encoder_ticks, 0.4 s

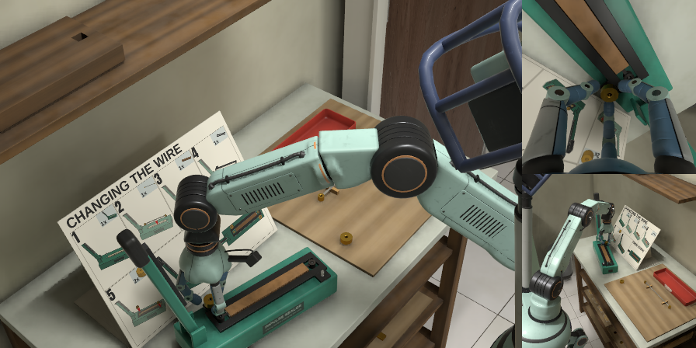R joints -38 36 68 -7 68 -57, 465 370 86, -1 0 -100, -14 99 0, 32, tips 0 -24 147, 21 12 146, -21 12 147. Torso joints 151. Base. Camera -242 953 1214, 51 -54 -67, -75 -66 -4
1611,2455,2819,1966,2819,1396,32,0,-24,147,21,12,146,-21,12,147,151,0,0,2048

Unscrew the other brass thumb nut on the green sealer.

1614,2452,2825,1974,2812,1976,32,0,-24,147,21,12,146,-21,12,147,151,0,0,2048
